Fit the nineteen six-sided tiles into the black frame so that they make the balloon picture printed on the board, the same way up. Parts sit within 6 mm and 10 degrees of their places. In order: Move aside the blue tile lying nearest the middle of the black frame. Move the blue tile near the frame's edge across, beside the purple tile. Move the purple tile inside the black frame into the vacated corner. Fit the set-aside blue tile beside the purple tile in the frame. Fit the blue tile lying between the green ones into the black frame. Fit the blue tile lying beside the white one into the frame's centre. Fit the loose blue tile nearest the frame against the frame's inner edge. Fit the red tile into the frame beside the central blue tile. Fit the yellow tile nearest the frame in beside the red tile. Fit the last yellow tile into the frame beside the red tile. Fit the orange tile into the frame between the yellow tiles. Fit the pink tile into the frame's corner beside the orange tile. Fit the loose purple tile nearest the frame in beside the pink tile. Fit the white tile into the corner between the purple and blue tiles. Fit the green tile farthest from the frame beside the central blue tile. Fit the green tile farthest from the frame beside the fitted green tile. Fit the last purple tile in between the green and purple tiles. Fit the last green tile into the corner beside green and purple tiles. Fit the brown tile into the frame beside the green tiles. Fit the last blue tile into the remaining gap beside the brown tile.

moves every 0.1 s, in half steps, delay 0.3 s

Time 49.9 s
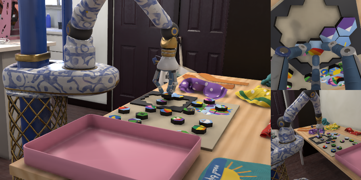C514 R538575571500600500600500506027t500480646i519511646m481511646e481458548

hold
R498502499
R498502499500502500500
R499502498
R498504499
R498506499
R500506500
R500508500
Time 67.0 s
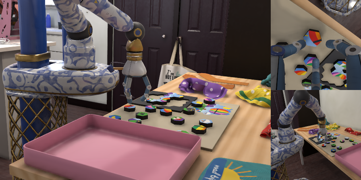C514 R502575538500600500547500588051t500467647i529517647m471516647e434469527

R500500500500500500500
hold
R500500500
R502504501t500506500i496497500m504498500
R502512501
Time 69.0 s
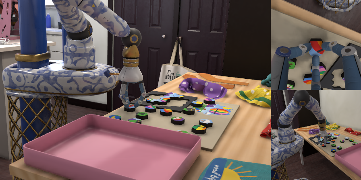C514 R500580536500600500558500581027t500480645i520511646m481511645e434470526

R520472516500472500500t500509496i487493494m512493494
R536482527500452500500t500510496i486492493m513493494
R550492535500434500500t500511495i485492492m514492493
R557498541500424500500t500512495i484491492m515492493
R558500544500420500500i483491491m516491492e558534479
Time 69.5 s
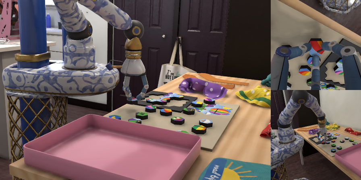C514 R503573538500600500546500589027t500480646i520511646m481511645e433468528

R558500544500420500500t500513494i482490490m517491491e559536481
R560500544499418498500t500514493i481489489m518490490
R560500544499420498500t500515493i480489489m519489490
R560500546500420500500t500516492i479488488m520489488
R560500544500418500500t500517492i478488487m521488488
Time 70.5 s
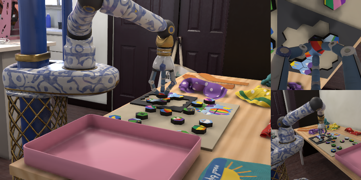C514 R534573561499600500416499555027t500481646i520511646m481511646e465482523

R538506527499448498500t500521489i472484482m526485483
R522506517501468498500t500522488i471484481m527484482
R510504507500486500500t500523487i470483480m528484481
Rt500518491i476487486m522487486
Rt500516492i478487487m521488488
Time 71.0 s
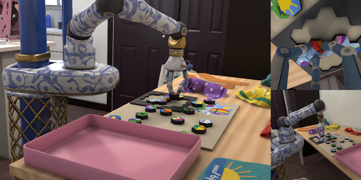C514 R547575571500600500400500498027t500481646i520511646m481511646e481487528

R498500499501500498500
hold
hold
R502502501
R504504501
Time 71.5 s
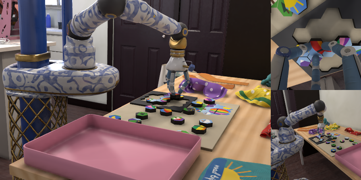C514 R548575571500600500400500494027t500481646i520511646m481511646e482488528

R502508501
R499514502
R499516502e505500504
R500514500e506492508
R498510501e504488507
R497506503e504486507
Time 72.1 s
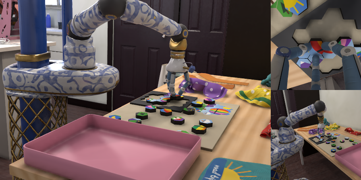C514 R548577571500600500400500494027t500481646i520511646m481511646e483489528

hold
hold
hold
Ri478488487
Rt500509495i485492492m514492492
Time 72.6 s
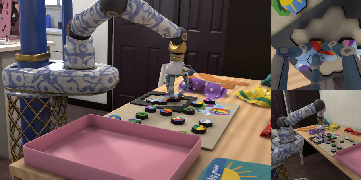C514 R548580572500600500400500494027t500481646i520511646m481511646e484486530

Rt500496499i498499498m501500498
Rt500487501i508505501m491505501
Rt500486501i509507501m490507501
Rm490506502
Rt500496501m495503501
Ri502501500
hold
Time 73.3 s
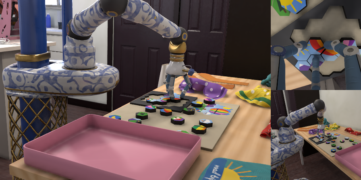C514 R548580572500600500400500494046t500468646i526515646m474515646e484486530

R500494500
R500488500
R502482499500504500500
R505480495499512502500
R516482488499532502500
R526486482500554500500
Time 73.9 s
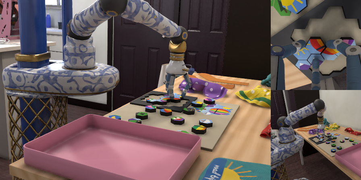C514 R548578572500600500400500494051t500466647i529517647m471517647e484486530

R534492476500572500500
R539496474500580500500
R543500473500584500500
R544502471500586500500
R542504470500586500500
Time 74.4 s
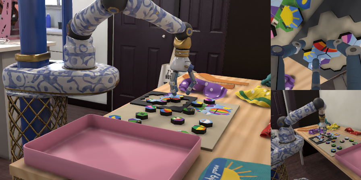C514 R553574568500600500405500531051t500466647i529517647m471517647e485483532

R541508472501584498500
R538510475501578498500
R531510478500568500500
R521508485500546500500
R510506493500524500500
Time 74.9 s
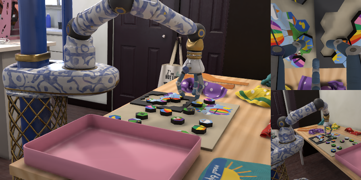C514 R564575560500600500455500589051t500466647i529517647m471517647e492484536

R503504497
hold
hold
hold
R500506500t500506500i496497500m505497500
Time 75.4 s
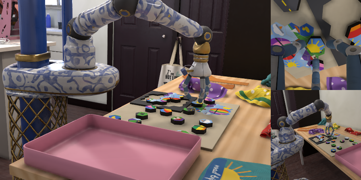C514 R569578557499600500490500600051t500466647i529517647m471517647e495486538

R500512500500502500500
R500516500t500506500i496497500m505497500
R500514500t500506500i496498500m505497500
R499510502t500506500i496498500m505497500
Rt500506500i496498500m505497500
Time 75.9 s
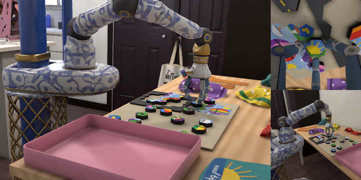C514 R569579557499600500491500600043t500471647i526515647m475515647e495487538

Rt500505498i495497498m506497498
R500502500t500507497i493496497m508496496
hold
Rt500506498i494496498m506496497
Rt500503499i494497498m507496498
R500502500t500504498i492496497m508496497
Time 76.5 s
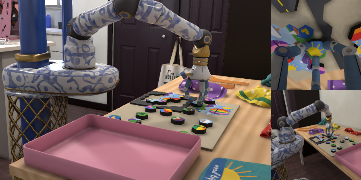C514 R569581557500600500491500600031t500477646i522512646m480512646e496488538

R500496500t500505498i491495497m509495496
R498486499
R498472499500498500500t500507497i489494495m511494495
R498464501500494500500
R496468507500480500500t500509496i487493494m513493494
R492476512500464500500t500510496m514492493
R488486520500446500500t500511495i485492492m515492492
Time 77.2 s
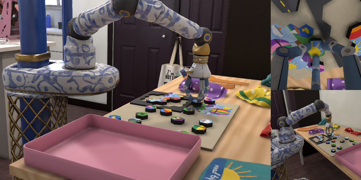C514 R569578557500600500490500600027t500480645i520511646m482511646e495486538

R483494522498434499500t500512495i484491492m516491492
R483500524498428499500t500513494i483491491m517490491
R482500526500426500500i482490491m518490490e493502494
R482500526500424500500t500514493i481490490m519489489e493502494
R482500526500424500500t500515493i480489489m520489489e493504494
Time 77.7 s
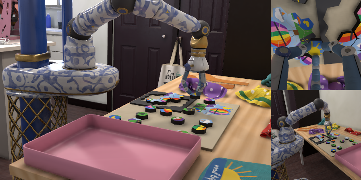C514 R566572561500600500454500589027t500480645i520511646m482511646e492484537

R482504526500426500500t500516492i479488488m521488487
R484508527500428500500
R485508525500432500500t500518491i477487487m523487486
R486508521500440500500i476487486m524486485
R490506512500462500500t500519490i475486485m525486484
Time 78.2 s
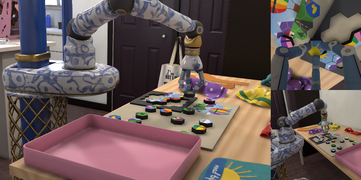C514 R562573568500600500408500538027t500480646i520511646m482510646e491485535

R494506507500480500500
R498504501500492500500t500521489i474485483m526485482
R500500500i473485482m527484481
Rt500522488i472484482m528484481
Rt500523487i471484480m529483479
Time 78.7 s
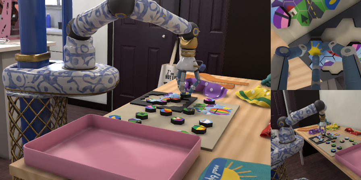C514 R559575572500600500400500495027t500480645i520511646m482510646e491487534

R500500500
R500502500
R502504501
R502508501
R500512500
R496510501
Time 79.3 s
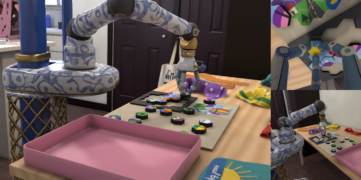C514 R559575572500600500400500494027t500480645i520511646m482510646e491488534

R493508502
R494508500
R498508499
R502508501
R504506501
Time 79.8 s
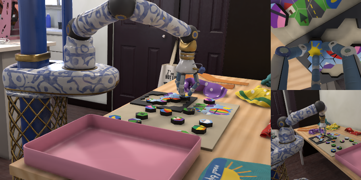C514 R558578572500600500400500494027t500480645i520511646m482510646e491489534

hold
hold
R500500500
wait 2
Rt500515492i478488487m521488487
Rt500500499i495497497m504498497
Rt500488501i507505501m491505501
Rt500486501i510506501m489507501
Rt500487502m488507502
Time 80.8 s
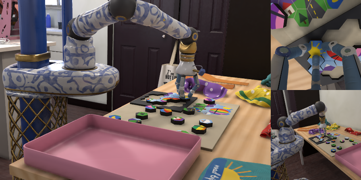C514 R558579572500600500400500494027t500480645i520511646m482511646e491490534

Rt500495501i505503501m494504501
Rm498501500
Rt500501500
R500492500
R499484498500502500500
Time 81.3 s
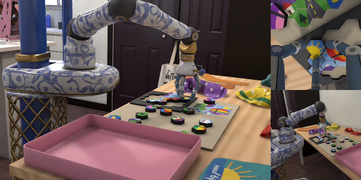C514 R558579572500600500400500494051t500466647i529517647m471517647e492490534

R498478491500508500500
R499474481500516500500
R499474458500536500500
R500480435500558500500
R498490418502572501500
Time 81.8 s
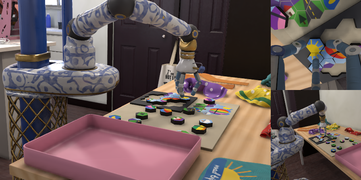C514 R558576571500600500400500498051t500467647i529517647m471517647e491488534

R498496412502578501500
R499498408500582500500
R499500408500582500500
R499500408500580500500
R499500408499580502500
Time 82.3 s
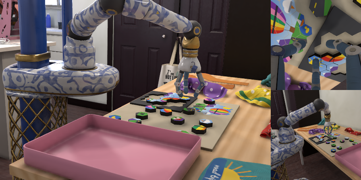C514 R558572552500600501416500554051t500467647i529517647m471517647e484485530

R499500408499582502500
R499500408500580500500
R496500410500580500500
R496500410500580500500
R499500408498580499500
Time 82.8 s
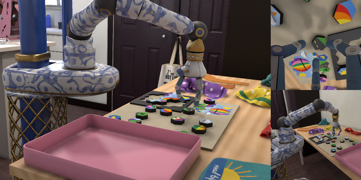C514 R558573527500600501477499597051t500467647i529517647m471517647e480485528

R499502408498582499500
R498508410500582500500
R498514412500578500500
R499518416500572500500
R499518431498562499500
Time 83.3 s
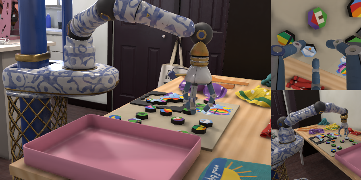C514 R557573503500600501550499587051t500467647i529517647m471517647e481490527

R499514454498542501500
R501510475498522501500
R501506490498508499500
hold
hold
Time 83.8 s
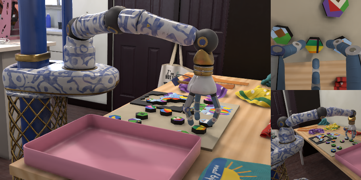C514 R556577485500600501587500549051t500467647i529517647m471517647e488501528

hold
R501506502t500503500i497498500m502499500
R501512502t500506500i495497500m504498500
R502516501i495497500
R500516500t500506500i495497500m504498500
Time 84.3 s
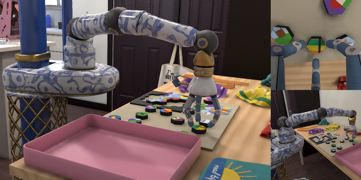C514 R556578485500600500588500547051t500467647i529517647m471517647e489502528

Rt500506500i495497500m504497500
R500502500t500501500i495497500m504497500
Ri499499499m504497500
Rt500503499i497498499m501500500
Rt500509497i491495496m507497497
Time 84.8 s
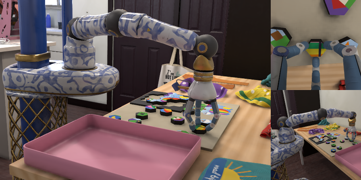C514 R556581485500600500588500547037t500474647i523514647m476514647e489504528

hold
hold
R500502500i494496498
R500496500t500503499i493496497m506497498
R500486500t500504499i492495497
R499472502500498500500t500505498i491495496m508496497
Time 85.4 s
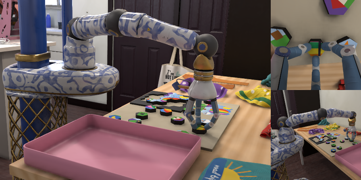C514 R557580485500600500588500547027t500480645i519511646m480511645e489504528

R497464510500494500500t500507498i490495496m509495496
R495468534500480500500t500508497i490494495m510494495e478450496
R489474561500462500500t500509496i489494494m511493494
R482486593500442500500i488493494m512493494
R479494617500426500500t500510495i486492493m513492493
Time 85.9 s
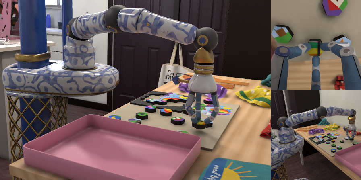C514 R556575487500600500586500550027t500479646i518510646m480512646e488500528

R478498629502420501500t500511495m515492493
R476498635501418502500t500512494i484491491m516491492
R477500633499418502500t500513494
R479500633502418501500t500514494i482490490m518490491
R479504633502418501500t500515493m519489490
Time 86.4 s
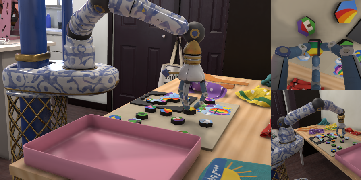C514 R551572514500600499543500590027t500479646i518510646m480511646e476484527

R477506633502418501500i480489488m520489489
R480508623502424501500t500516492m521488488e513490512
R481508603502436501500t500517492i479488487e519494514
R489506568502456501500t500518491i478487486m522487487
R494506536502478501500t500519490i477487485m523487486
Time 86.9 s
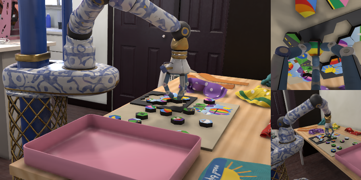C514 R545573549500600499470501595027t500479646i518510646m480511646e474477529

R498504514502492501500t500518491i478487486m522487487
Rt500516492i479488488m521488488
hold
R500498500
hold
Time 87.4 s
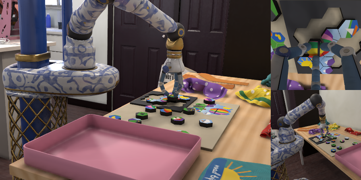C514 R543575562500600500445500583027t500479646i518510646m480511646e477476531

hold
R499502498
R497504497
R497510497
R498514499
R500516500
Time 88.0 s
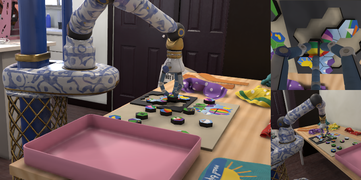C514 R543575562500600500445500584027t500479646i518510646m480511646e477476531

R500514500
R499510504
R498506506
hold
hold
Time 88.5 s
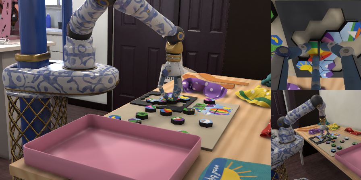C514 R543579561500600500445500584027t500479646i518510646m480511646e477478530

R500500500
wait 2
Rt500510495i486492492m514492493
Rt500497499i500500498m501499498
Rt500489501i510506501m492505501
Rt500487501i512508501m491506501
Ri511507502m491506502
Rt500496501i505503501
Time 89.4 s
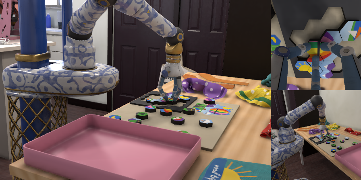C514 R542579562500600500445500584028t500478645i518510645m480511645e478478530

Rm499501500
hold
R498494499
R498486499
R498478493
R495474480
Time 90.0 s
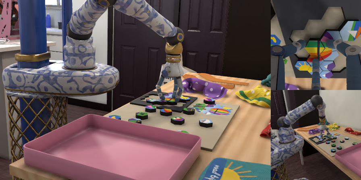C514 R542579562500600500445500584051t500466647i529517647m471517646e478478530

R489478451500498500500
R483486422
R476498402
R472508392500498500500
R474514399
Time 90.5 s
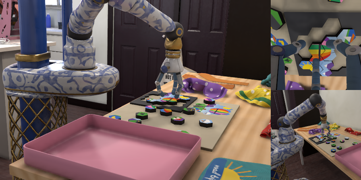C514 R541574555500600500444500583051t500467647i529517647m472517646e473476529

R479516413
R486512440
R492508469
R497504489
hold
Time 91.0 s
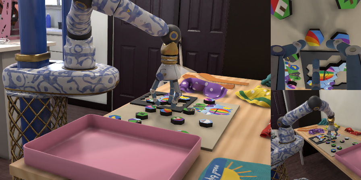C514 R534577530500600501443499583051t500466647i529517647m472517646e461480523

hold
hold
R500506500t500506499i495497499m504497500
R500514500498498499500
R500518500t500506500i495497500
R499516502t500505500i496498500m504498500
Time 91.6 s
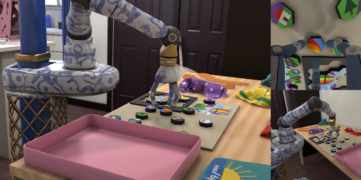C514 R534577527500600501443500582051t500467647i529517647m472517646e459481522

R500510500t500505500i497498500m504498500
Rt500503500i496498500m504498500
Rt500499500i501500500m504498500
Rt500506498i493496498m506496498
Ri493495497m506496497
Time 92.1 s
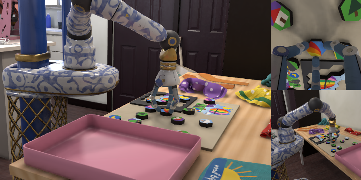C514 R534581527500600500443500582036t500475647i523514647m477513647e460483521

Rt500507498i492495497
Rm505497498
R500502500t500503499i494497498m505498498
R500496500t500504499i493496498m507497498
R500486500i492496497m508496497
R500472500500502500500t500506498i491495497m509496497
R501464502502506501500i490495496m510495496
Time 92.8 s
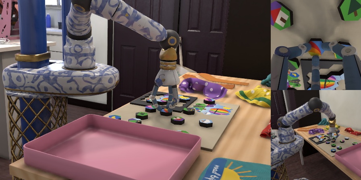C514 R534580527500600500443500582028t500480645i520511645m481510645e460483521

R504466509502520501500t500507497i489494495m511494495
R508476515500538500500t500508496i488494494m512494494
R514488523500558500500t500509496i487493494m513493494
R517496528502572501500t500510496i486492493m514493493
R518500530502578501500t500511495i485492492m515492492
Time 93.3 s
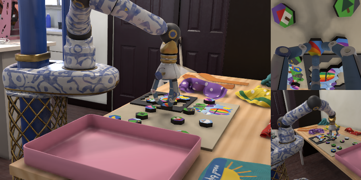C514 R534574528500600500449500586027t500480646i520511646m481510646e459479523

R518498530502580501500t500512494i484491491m516491491e532472526
R518500532502582501500i483491491m517491491e532472528
R518500532502582501500t500513494i482490490m518490490
R518500530502582501500t500514493i481489489m519490489
R518498530500580500500t500515493i480489489m520489489
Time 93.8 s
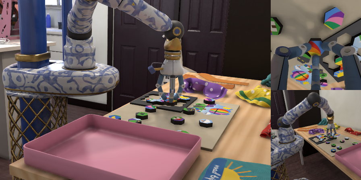C514 R538572535500600500510500599027t500480646i520511646m481510646e466473528

R518498530500580500500t500516492i479488488m521489488
R518500530502582501500t500517492i478488487m522488487
R518500530502582501500t500517491i477487486m523487486
R518500530502580501500t500518490i476487485m524487485
R517498530500580500500t500519490i475486484m525486484e523492521
